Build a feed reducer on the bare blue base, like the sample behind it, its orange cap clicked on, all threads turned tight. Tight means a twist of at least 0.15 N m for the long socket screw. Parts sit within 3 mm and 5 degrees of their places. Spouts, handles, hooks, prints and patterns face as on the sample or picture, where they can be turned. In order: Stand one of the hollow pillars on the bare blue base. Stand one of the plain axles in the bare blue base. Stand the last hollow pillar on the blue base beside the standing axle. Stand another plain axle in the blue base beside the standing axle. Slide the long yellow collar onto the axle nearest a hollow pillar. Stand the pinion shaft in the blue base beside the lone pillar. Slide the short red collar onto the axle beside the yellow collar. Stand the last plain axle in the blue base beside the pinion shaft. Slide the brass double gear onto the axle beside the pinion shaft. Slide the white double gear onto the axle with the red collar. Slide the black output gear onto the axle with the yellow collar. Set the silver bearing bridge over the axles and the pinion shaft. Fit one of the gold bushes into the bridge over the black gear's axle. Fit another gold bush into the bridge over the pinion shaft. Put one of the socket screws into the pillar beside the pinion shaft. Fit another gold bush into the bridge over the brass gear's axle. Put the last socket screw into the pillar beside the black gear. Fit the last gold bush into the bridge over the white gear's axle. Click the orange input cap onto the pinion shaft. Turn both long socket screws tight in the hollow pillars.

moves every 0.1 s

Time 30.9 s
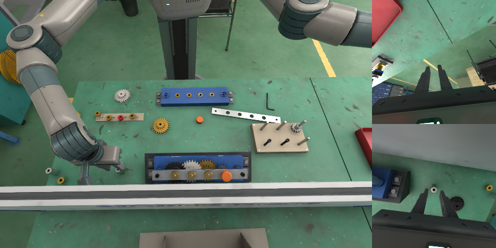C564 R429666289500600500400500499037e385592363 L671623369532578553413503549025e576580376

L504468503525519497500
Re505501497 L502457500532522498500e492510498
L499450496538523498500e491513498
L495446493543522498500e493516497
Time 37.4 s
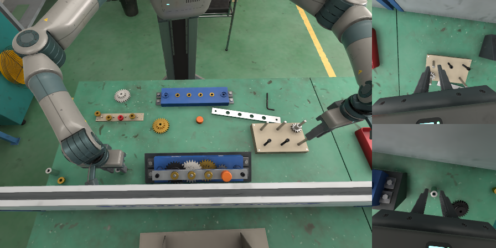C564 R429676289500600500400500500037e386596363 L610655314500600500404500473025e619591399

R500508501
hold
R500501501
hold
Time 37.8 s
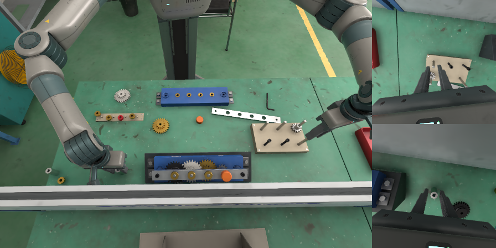C564 R429678289500600500400500500037e386597363 L610655314500600500404500473025e619591399

R500499502500500500463
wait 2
R500499501
R500493501
R501484502
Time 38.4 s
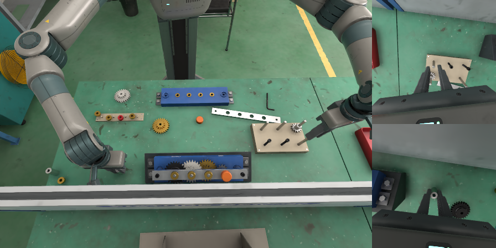C564 R429678289500600500400500500020e386597363 L610655314500600500404500473025e619591399

R505471505
R512459511
R524456520
R536459529
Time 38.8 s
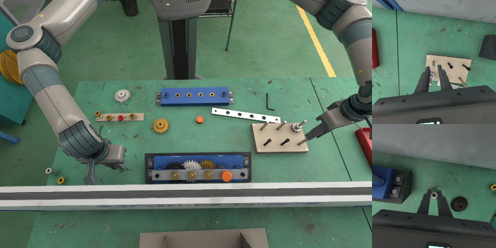C564 R433667292500600499400500500020e384592363 L610655314500600500404500473025e619591399

R546471537
R552482541
R555491543 L500499501
R556497544
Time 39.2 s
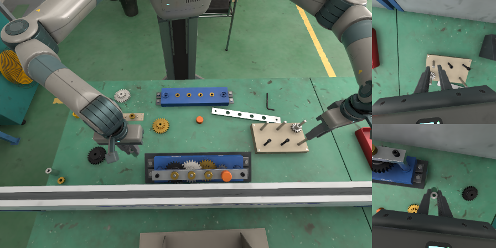C564 R448659304499600499400499500020e385589362 L610655314500600500404500473025e619591399

R555500545
R555501545
R555501544
R556502544e531503488
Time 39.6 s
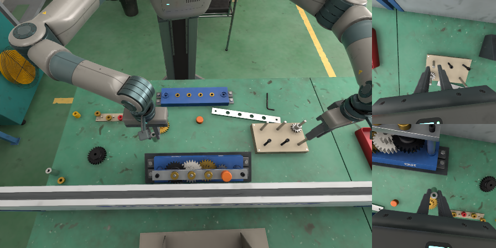C564 R466660319499600499400499500020e391589360 L610655314500600500404500473025e619591399

R556502544e533503488
R555502544e536503488
R555502544e540504488
R555502544e541505489
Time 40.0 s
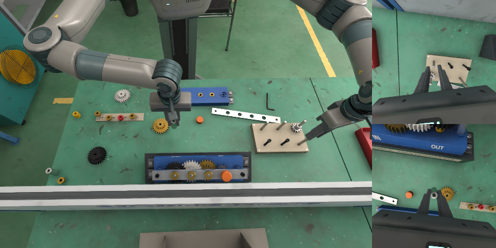C564 R485661333499600499400499500020e403590356 L610655314500600500404500473025e619591399

R555502544e544505490
R555502544e547505491
R555502544e551503492
R555503544e552505494
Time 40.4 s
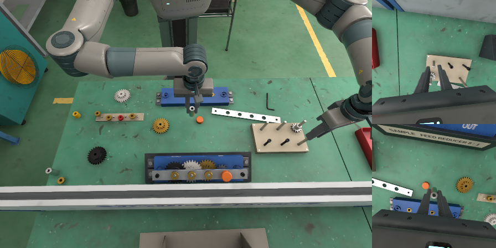C564 R503662348499600499400499500020e418591353 L610655314500600500404500473025e619591399

R555502544
R555501544
R554503544
R554504544
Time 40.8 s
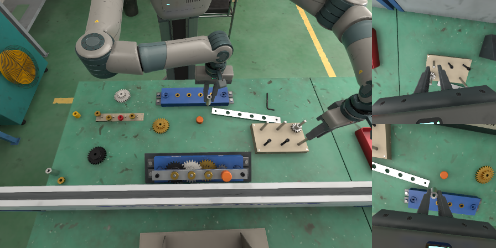C564 R519663360499600500400499500020e437592353 L610655314500600500404500473025e619591399

R551504541
R546505537
R535507529
R523510520
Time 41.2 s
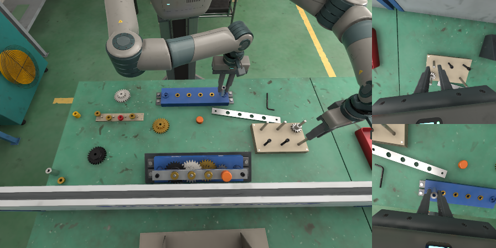C564 R537665375499600499400499500020e454594355 L610655314500600500404500473025e619591399

R511509511
R504506505
R501502502500500499500
hold
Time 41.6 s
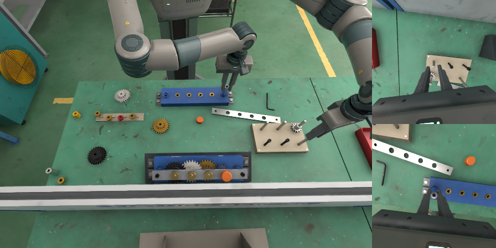C564 R540667377500600500400500500020e458596356 L610655314500600500404500473025e619591399

R499499501
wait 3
R498499501
R497499500
hold
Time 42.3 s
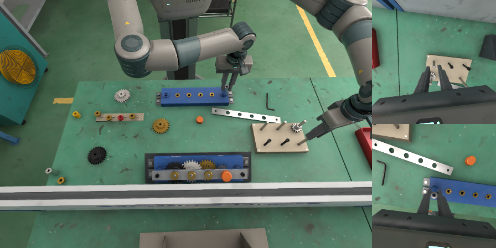C564 R540667377500600500400500500020e457596356 L610655314500600500404500473025e619591399

hold
R498499501
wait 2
L499499501
R499500502 L499504502
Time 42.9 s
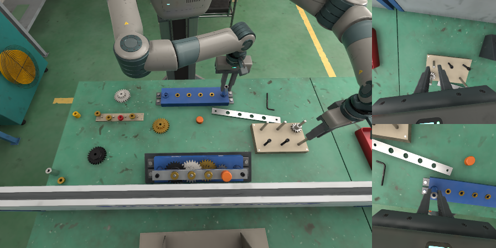C564 R539668377500600500400500500020e457596356 L610655314500600500404500473025e619591399

L498509502500501500500
R499500503500499500500 L498515502
R498500503 L499519501
L499520501
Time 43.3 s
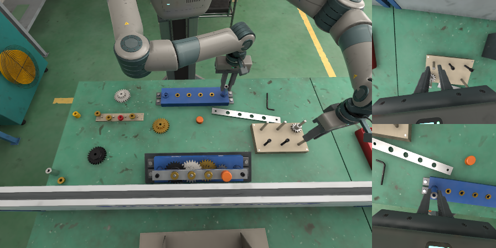C564 R539668378500600500400500499020e457597356 L610660314500600500403500474025e619594399

R498500502 L499520501
R499502501 L499517502
R499505501 L499513501
R499507501 L499507501
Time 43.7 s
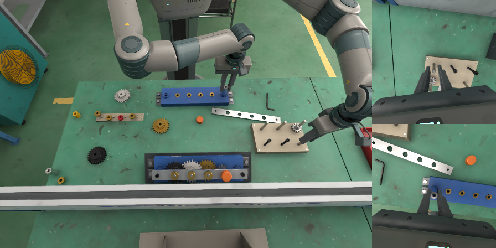C564 R539669378500600500400500499020e457597356 L610666314500600500403500474025e619597400

R499507501 L499503501
R499505501
hold
hold
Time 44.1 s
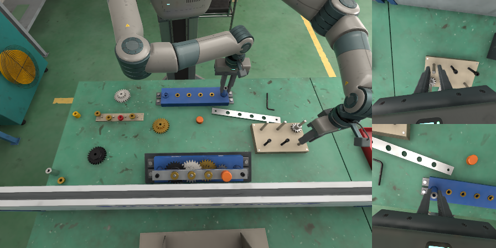C564 R539671378500600500400500499020e457598356 L610667314500600500403500474025e619597400

L499499501499500500475
hold
hold
L498499501500500500500
hold
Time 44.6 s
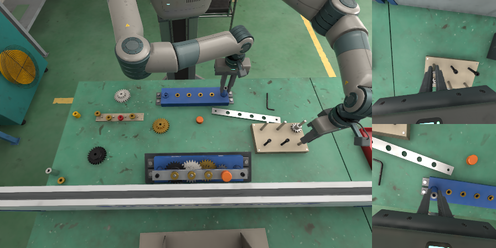C564 R539671378500600500400500499020e457598356 L610667314500600500403500474009e619597400

hold
R499500501500500500517 L499491501
R499499501 L499483502
R499490501 L499469502
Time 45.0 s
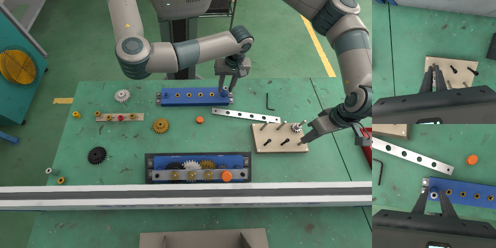C564 R539671378500600500400500499037e457598356 L610665314500600500403500474009e619597400

R498478501 L498459502500501500500
R494461499499501500500 L494452503
R487451495 L488450507500502500500
R473451487498502500500 L480453511500502500500
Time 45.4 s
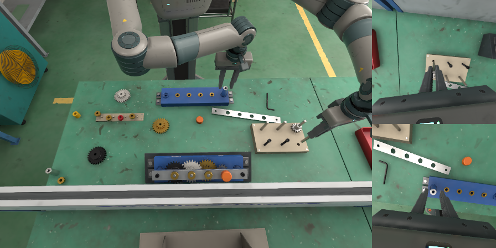C564 R538661377500600499400500500037e456592356 L609652315500600500403500475009e620590400

R458457480498502500500 L472458515500503500500
R445471475498503500500 L464468519
R439482472498503500500 L459475522501503500500
R436493471499503500500 L455485524
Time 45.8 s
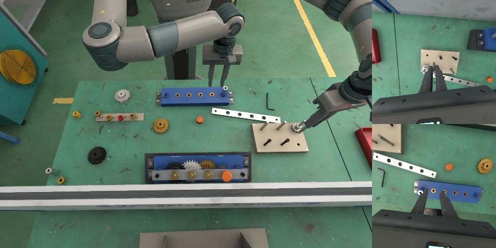C564 R523650369500600497400500503037e440585353 L599640320500600499402500478009e622585402

R436499470499503500500 L454491526501503500500
R435503470498502501500 L453496526
R435504470498502501500 L453499526500503501500
R435505470498503501500 L452502526
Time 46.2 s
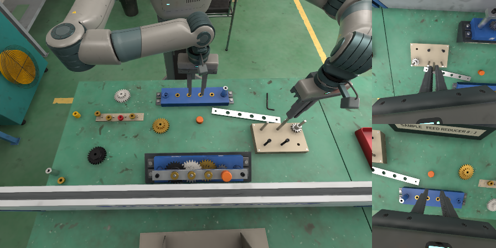C564 R505650360500600495400501505037e418585353 L586638327501600500402500480009e623585402

R435505470498503500500 L452503526500503501500
R435505470498503500500 L452504526501503500500
R435505470498503501500 L453503526501503500500
R435505470497503501500e446501521 L453503526
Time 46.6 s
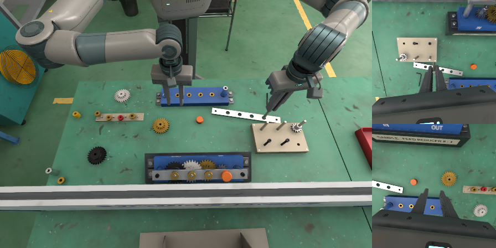C564 R481652348500600493400501508037e396587358 L568640335500600500401500484009e621587401

R435505470e448499523 L454503526500502500500
R436505470497502501500 L453503526500502501500
R436505470498502501500 L453504526500503501500
R436504470498503501500 L453504525501503501500
